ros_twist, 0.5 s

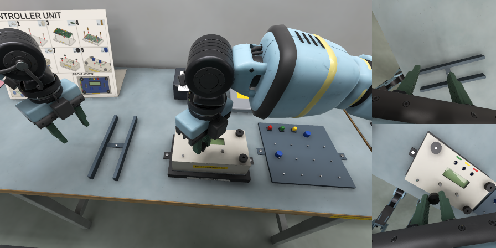R 439 -14 930, 0 -1 -100, 72 -70 0, 21. L 471 319 917, -1 0 -100, 87 -48 -1, 55. Base. Head 4 50. Camera 196 5 1291, 64 5 -77, 7 -100 0

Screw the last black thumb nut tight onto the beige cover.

right_twist: {linear: {x: -0.003, y: 0.080, z: -0.027}, angular: {x: 0.00, y: -0.01, z: 0.55}}
right_gripper: {position: 0.000}
left_twist: {linear: {x: 0.000, y: 0.000, z: 0.000}, angular: {x: 0.00, y: 0.00, z: 0.00}}
left_gripper: {position: 0.055}
cmd_vel: {linear: {x: 0.000, y: 0.000}, angular: {z: 0.000}}
head: {pan: 0.00, tilt: 0.00}
